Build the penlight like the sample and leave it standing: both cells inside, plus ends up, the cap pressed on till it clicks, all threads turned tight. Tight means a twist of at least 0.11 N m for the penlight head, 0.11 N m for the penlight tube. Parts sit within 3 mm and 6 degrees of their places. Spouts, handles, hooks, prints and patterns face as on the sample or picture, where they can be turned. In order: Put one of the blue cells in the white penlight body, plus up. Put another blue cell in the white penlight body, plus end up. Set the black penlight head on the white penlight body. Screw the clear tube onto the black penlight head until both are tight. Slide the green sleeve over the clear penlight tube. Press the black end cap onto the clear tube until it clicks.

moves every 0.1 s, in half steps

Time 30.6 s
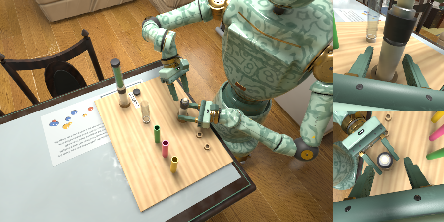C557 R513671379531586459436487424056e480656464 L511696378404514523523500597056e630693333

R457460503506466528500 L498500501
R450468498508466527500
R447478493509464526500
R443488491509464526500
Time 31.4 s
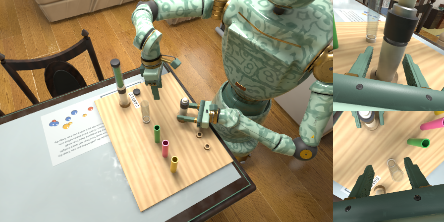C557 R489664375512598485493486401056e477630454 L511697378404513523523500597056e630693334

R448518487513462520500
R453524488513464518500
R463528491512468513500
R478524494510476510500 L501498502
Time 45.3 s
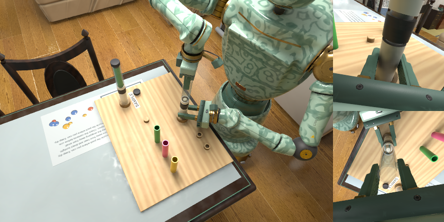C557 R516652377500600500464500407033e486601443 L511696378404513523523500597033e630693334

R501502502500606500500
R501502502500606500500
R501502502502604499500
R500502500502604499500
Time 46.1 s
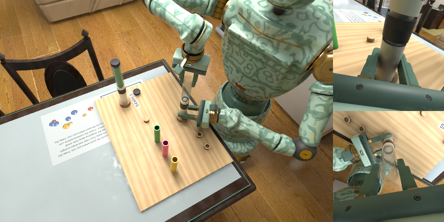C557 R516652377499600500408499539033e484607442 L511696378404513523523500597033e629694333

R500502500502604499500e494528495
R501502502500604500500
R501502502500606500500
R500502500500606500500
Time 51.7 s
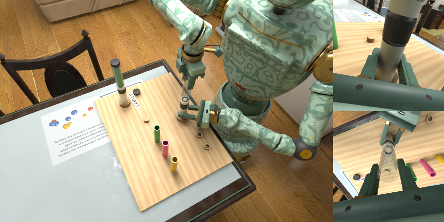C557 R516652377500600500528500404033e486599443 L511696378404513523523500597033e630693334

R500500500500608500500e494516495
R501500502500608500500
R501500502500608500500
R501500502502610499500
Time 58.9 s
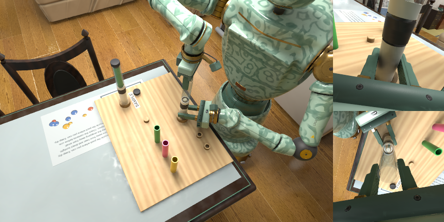C557 R516652377500600500449500414033e486602443 L511696378404513523523500597033e630693334

R500502500502610499500
R501502502502610499500
R501502502500610500500
R501502502500610500500
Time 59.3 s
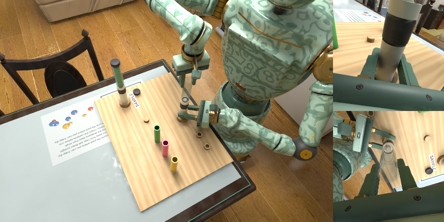C557 R516652377499600500402499479033e485605442 L511696378404513523523500597033e629693334

R500502500502610499500
R500502500500610497500e494526495
R501502502500610500500
R501502502500608500500
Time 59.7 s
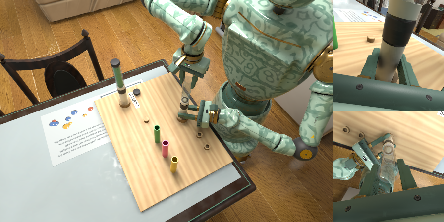C557 R516652377499600500419499558033e484609441 L511696378404513523523500597033e629693334

R500502500500610497500
R498502501500610497500
R500502500500610500500
R500502500500610500500
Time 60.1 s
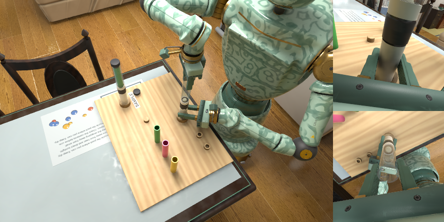C557 R516652377500600500477500597033e483612440 L511696378404513523523500597033e629693333

R500502500500610500500
R500502500500608500500
R500502500500610500500e497532492
R498502501499610498500
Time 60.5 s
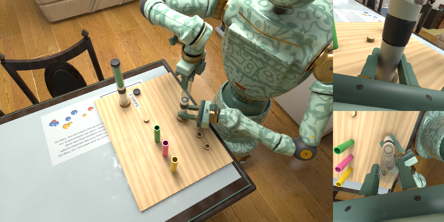C557 R517652377499600501565500576033e483617438 L511696378404513523523500597033e629693334

R498502501499610498500
R500504500500610500500
R500504500500602500500
R500502500499564498500
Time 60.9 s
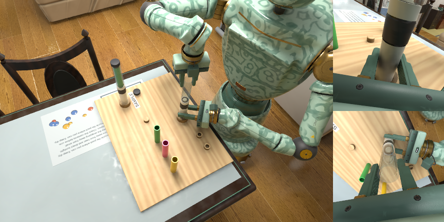C557 R517652377499600501600501506033e483622437 L511696378404513523523500597033e629693334

hold
hold
hold
R500502500500492500510
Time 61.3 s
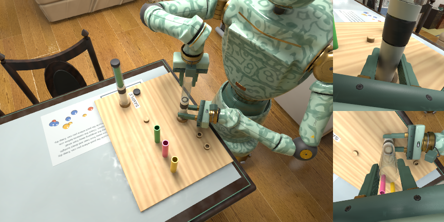C557 R516652377500600500600500496033e483623436 L511696378404513523523500597033e629693334

R500502500500476500509
R500500500497442500500
R501498502497408500500
R501498502500394500500
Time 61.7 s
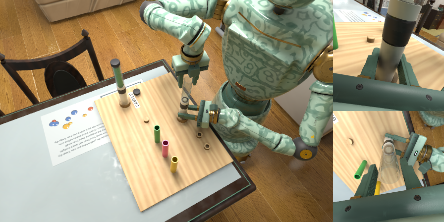C557 R516653377500600500593500538042e483621438 L511696378404513523523500597033e630693334

R500498500500392500500
R500500500500392500500
R500500500498392501500
R500498500498392501500
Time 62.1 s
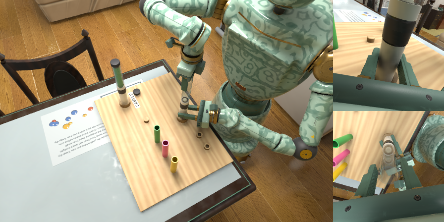C557 R516653377500600500535500594042e483615440 L511696378404513523523500597033e630693334

R503498500500392500500e502484503
R503498500500392500500
R500498500500392500500
R500498500500392500500
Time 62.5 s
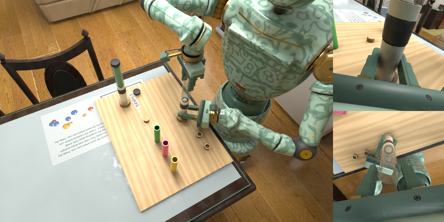C557 R516653377500600501455499589042e483611441 L511696378404513523523500597033e630693334

R501498502497392500500
R501498502497390500500
R500498500500390500500
R500500500500392500500
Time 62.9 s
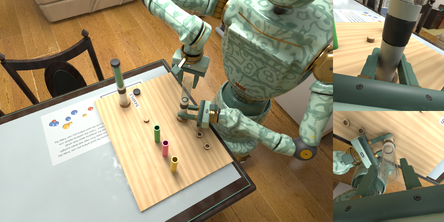C557 R516653377500600500404500526042e484607442 L511696378404513523523500597033e630693334

R500498500498392501500
R501498502498392501500
R501498502500392500500
R502500499500392500500
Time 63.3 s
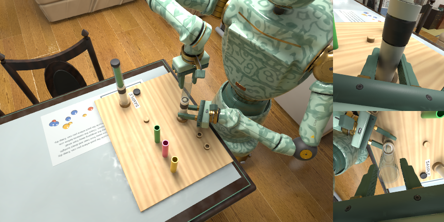C557 R516653377500600500415500447042e485603443 L511696378404513523523500597033e629693334

R500500500500392500500
R500498500500392500500
R501498502500390500500
R501498502498390501500
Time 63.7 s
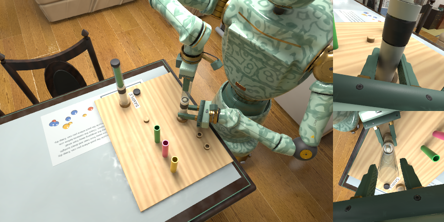C557 R516653377500600500482500402042e486601443 L511696378404513523523500597033e630693334

R501500502500392500500
R500500500500392500500
R502498499500398500500
R501498502500438500500
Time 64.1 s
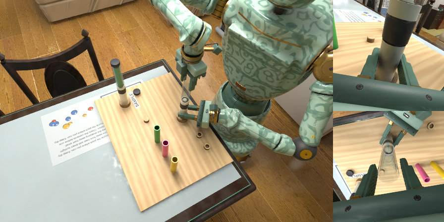C557 R516653377500600500559500419042e487598444 L511696378404513523523500597033e630693334

R500500500500480500500
R500500500
R501498502500500500500
R501498502500502500487
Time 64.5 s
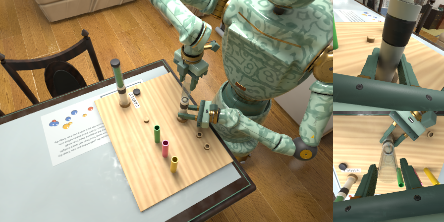C557 R516653377500600500566500425042e487598444 L511696378404513523523500597033e630693334

R500500500500510500500
R500502500500522500500
R501502502500556500500
R501500502500592500500
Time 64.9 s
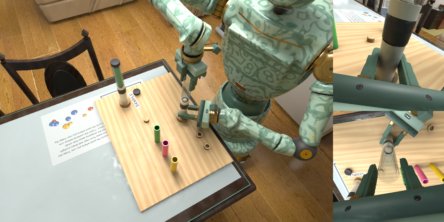C557 R516653377500600500548500412042e487599444 L511696378404513523523500597033e630693334

R500498500500606500500e493516498
R500498500500608500500
R500498500500608500500
R501498502500610500500
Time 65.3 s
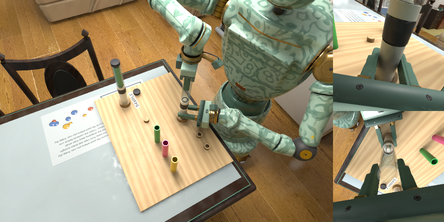C557 R516653377500600500469500405033e486602443 L511696378404513523523500597033e629693333

R501498502500610500500
R501498502500608500500
R500498500500608500500
R500498500500608500500
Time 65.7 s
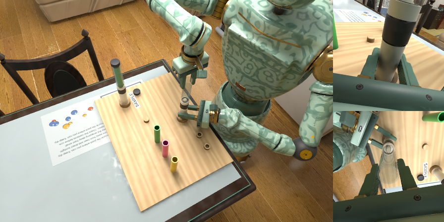C557 R516653377500600500409500459033e485604443 L511696378404513523523500597033e629693333

R500498500500608500500
R501498502500610500500
R501498502500610500500
R501498502502608499500
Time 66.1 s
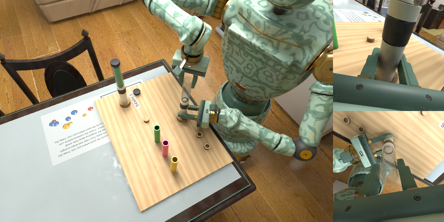C557 R516653377500600500408500540033e484607442 L511696378404513523523500597033e629693333

R500500500502608499500
R501500502500608500500e497522492
R501500502500608500500
R500500500502608499500
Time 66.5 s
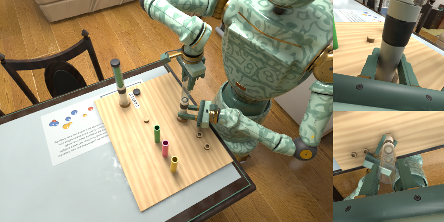C557 R516653377499600500467500595033e483612441 L511696378404513523523500597033e629693334

R500500500502608499500
R501500502500610500500
R501500502500610500500
R500500500502608499500
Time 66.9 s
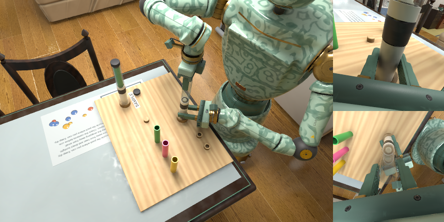C557 R516653377499600500548500588033e483616439 L511696378404513523523500597033e629693334

R500500500502608499500e498528491
R501500502500608500500
R501500502500608500500
R500500500499600498500
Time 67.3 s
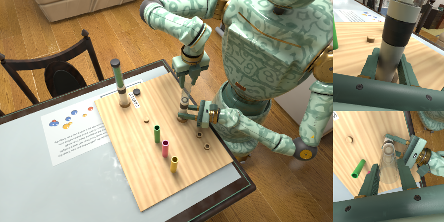C557 R516653377500600501597500524033e483621437 L511696378404513523523500597033e629693334

R500500500499562498500
R500500500500522500500
hold
hold
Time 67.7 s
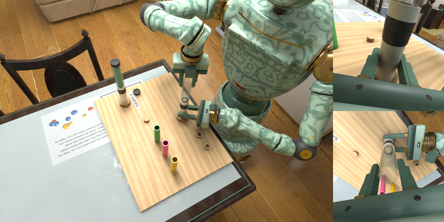C557 R516653377500600501600500496033e483623437 L511696378404513523523500597033e629693334

R501500502498490501510
R500500500498476501509
R500498500500444500500
R500498500500414500500
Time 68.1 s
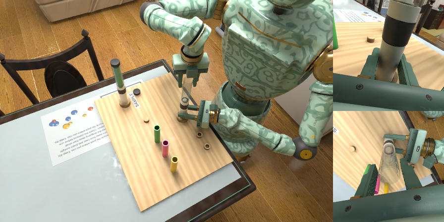C557 R516653377500600500598500518042e483621437 L511696378404513523523500597033e630693334

R501498502500400500500
R501498502500398500500
R500498500499398498500
R502498499499398498500
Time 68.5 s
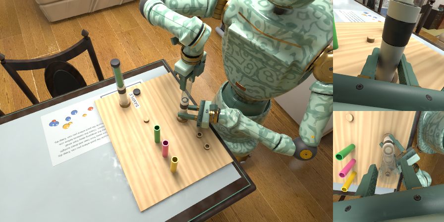C557 R516653377500600501558499582042e483616439 L511696378404513523523500597033e630693334

R503498500498398501500e501488504
R501500502498398501500
R500500500500398500500
R500498500500398500500
